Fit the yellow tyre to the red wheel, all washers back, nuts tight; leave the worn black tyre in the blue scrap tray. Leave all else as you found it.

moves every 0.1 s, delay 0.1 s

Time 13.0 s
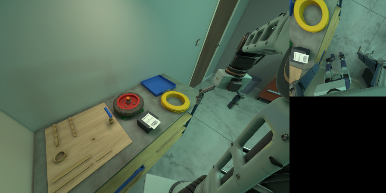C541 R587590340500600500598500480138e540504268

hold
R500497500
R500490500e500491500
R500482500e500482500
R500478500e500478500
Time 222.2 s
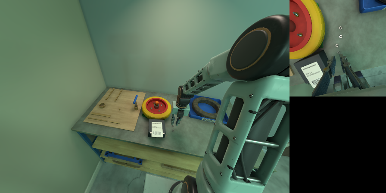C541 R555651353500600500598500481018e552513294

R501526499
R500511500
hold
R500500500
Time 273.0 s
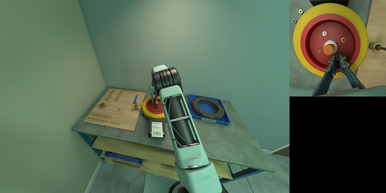C541 R522652412500600500401500486012e520549331

hold
R500500500500499500510
R500500500500494500506
R500500500500475500500
R500499500500455500500
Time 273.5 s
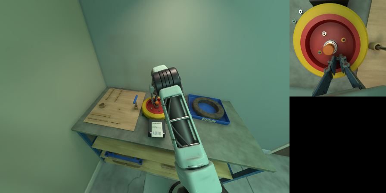C541 R522652412500600500401500483018e520549331

R500499500500446500500
R501500500500444500500
R500500500500444500500e517498502
R500500500500444500500
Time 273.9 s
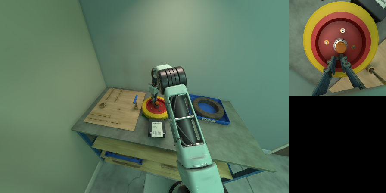C541 R522652412500600500439500421018e525547331

R500500500500444500500
R500500500500445500500
R500500500500445499500
R500500500500444499500
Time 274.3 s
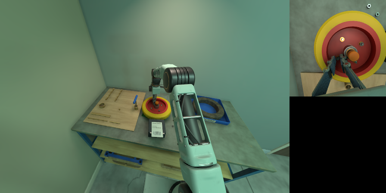C541 R522652412500600500517500401018e532547332

R500500500500444500500
R501500500499445500500
R500500500499445499500
R499500500500444499500
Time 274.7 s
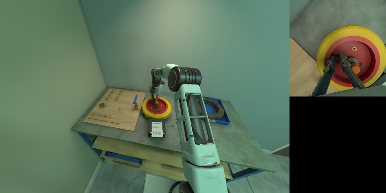C541 R522652412500600500585500447018e537547332

R500500500500443500500
R501501500500444500500
R500501500500445500500e516505503
R499500500500445500500
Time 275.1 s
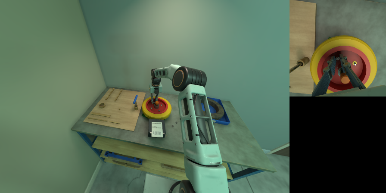C541 R522652412500600501596500527018e542549333

R500499500500444499500
R500500500500444499500
R500501500499444500500
R501501500499444500500
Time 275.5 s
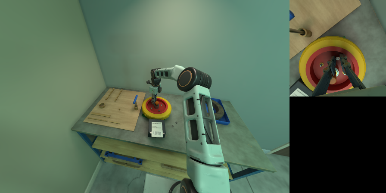C541 R522652412500600501544499590018e548551334

R500500500500445499500
R499500500501444500500
R500500500500444500500
R501500500500444499500e513509502
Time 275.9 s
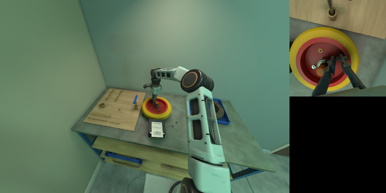C541 R522652412500600501463500593018e553553334

R500500500500444499500
R500500500500444500500
R500500500500444500500
R500500500500448500500
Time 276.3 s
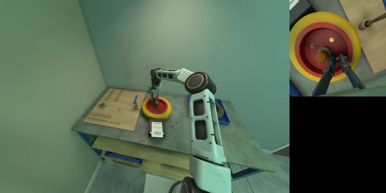C541 R523652412500600500406500535018e557557335

R500500499500468500500
R500501500500488500500
hold
hold
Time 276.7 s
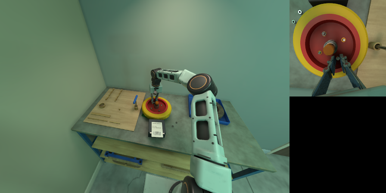C541 R523652412500600501401500486018e560559335

R500500500500502500496
R500499500500506500482
R500500500500524500500
R500500500500545500500
